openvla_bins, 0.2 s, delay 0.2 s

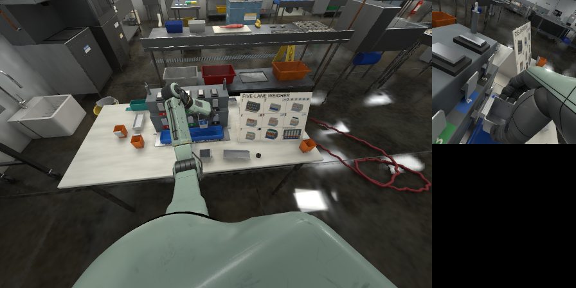R -76 -158 855, -3 39 92, 99 -9 7, 50, tips 19 21 149, 31 90 150, 8 90 150, -13 51 67. Base. Head -38 52. Camera 747, 0 -62 -79

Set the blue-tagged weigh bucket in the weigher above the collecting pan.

128 126 132 128 128 128 77 128 128 128 128 128 128 128 128 128 128 128 128 128 128 128 128 128
